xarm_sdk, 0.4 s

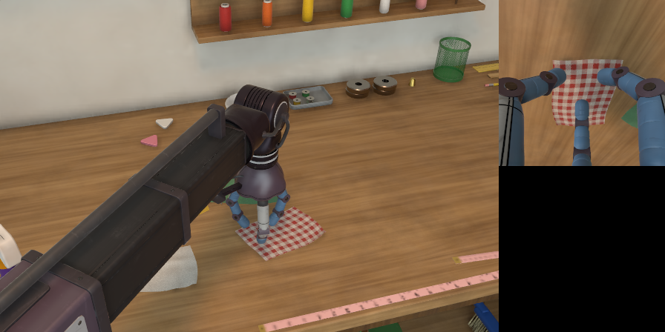R 774 8 850, 0 0 -100, 81 58 0, 40, tips 0 -28 147, 24 14 147, -24 14 147. Camera 84 -362 1580, 69 39 -60, 49 -87 0
arm.set_servo_cartesian([774.1, 8.2, 849.9, -179.9, 0.1, 125.7])
arm.set_gripper_position(240)
arm.move_thumb(0.0, -28.4, 146.7)
arm.move_index(24.2, 14.1, 146.6)
arm.move_middle(-24.1, 14.1, 146.6)

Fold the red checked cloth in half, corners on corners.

arm.set_servo_cartesian([774.7, 11.7, 847.0, -179.9, 0.1, 126.2])
arm.set_gripper_position(244)
arm.move_thumb(0.0, -28.5, 146.7)
arm.move_index(24.5, 14.3, 146.7)
arm.move_middle(-24.4, 14.3, 146.7)
